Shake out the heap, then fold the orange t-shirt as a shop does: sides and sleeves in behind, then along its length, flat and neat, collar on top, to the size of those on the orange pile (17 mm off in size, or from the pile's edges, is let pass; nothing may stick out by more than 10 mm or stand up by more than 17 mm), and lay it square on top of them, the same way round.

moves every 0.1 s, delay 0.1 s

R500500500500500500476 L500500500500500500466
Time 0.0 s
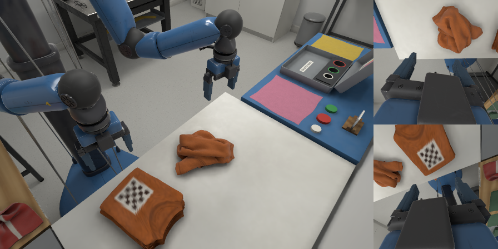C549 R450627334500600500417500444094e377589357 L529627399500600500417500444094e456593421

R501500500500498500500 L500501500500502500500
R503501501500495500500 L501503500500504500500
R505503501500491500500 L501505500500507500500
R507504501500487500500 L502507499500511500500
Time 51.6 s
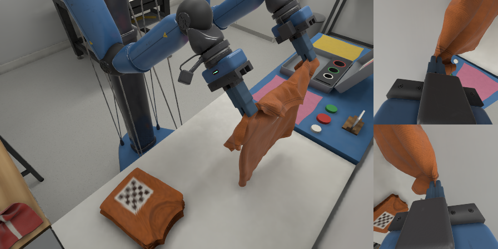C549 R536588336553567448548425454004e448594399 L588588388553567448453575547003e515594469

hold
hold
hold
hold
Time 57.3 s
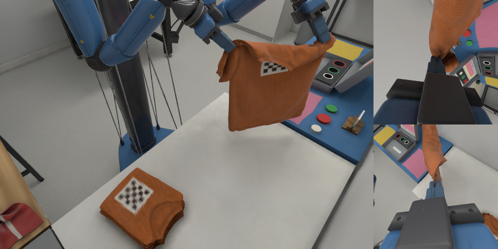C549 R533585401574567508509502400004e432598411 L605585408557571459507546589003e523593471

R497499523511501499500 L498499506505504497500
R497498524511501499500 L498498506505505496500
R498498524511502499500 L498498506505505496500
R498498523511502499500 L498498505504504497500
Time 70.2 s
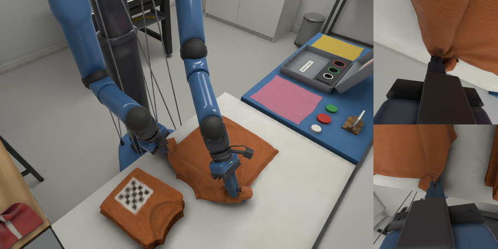C549 R480673371524595520444530423004e416627421 L540673327533576444564525573003e507610437

hold
hold
R499502500499500501500 L499502499
R498504499 L499503498
R497506498498500502500 L499504497
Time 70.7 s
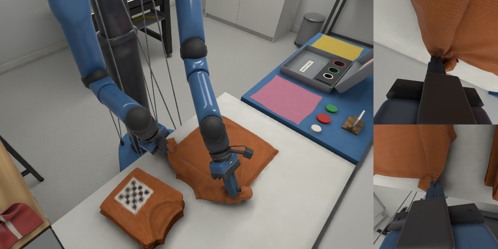C549 R480674371523595520444530422004e416627421 L540674327533576445564525573003e507609436

R496508498498500503500 L498505496
R496509498498500503500 L498506496
R496508498498500503500 L498507496
R496508498497500503500 L498506495
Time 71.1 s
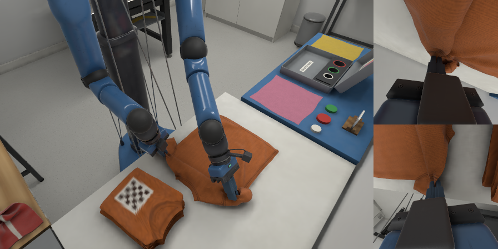C549 R478677370520597517443526422004e416627421 L539676326533576444564525573003e507607434

R496508498497500503500 L498506496
R497506498 L499504497
R498504499499500501500 L499502498
hold
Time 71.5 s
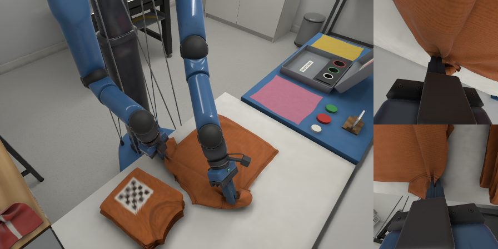C549 R477680370516598514442521421004e415627422 L538679324533576444564525573003e507604430

L500500500
L500500500
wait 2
R500500500500500500540 L500499500500500500540
L500499500500500500540
L500500500500501500540
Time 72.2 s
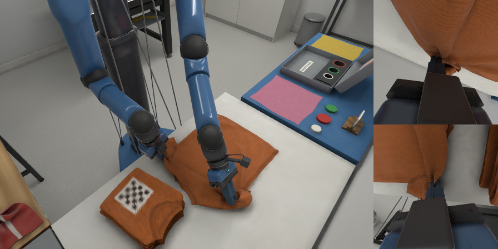C549 R477681369516598513442520421004e415627422 L538679324533576445564525573003e507603429

L500500500500501500540
L500500500500500500529
hold
hold
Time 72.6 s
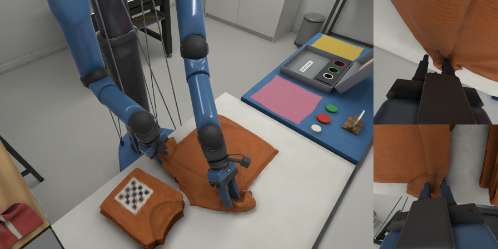C549 R477681369516598513442520421029e415627422 L538679324533576444564525572036e507603429

hold
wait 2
R500498500 L500498501
R499491499 L499492503
R498483499501499499500 L497483506
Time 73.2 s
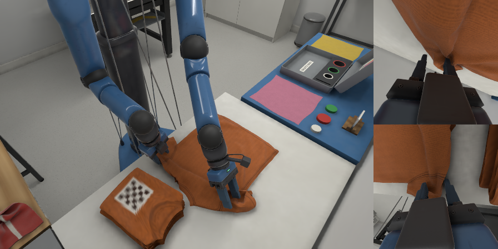C549 R477680369515598513442520421044e415627422 L538678324533576444564525572044e507603429

R498475500501497497500 L495474511
R499471501501496497500 L494469514500498501500
R500478503500492497500 L496476513501494505500
R503488505499488495500 L500487510503489509500
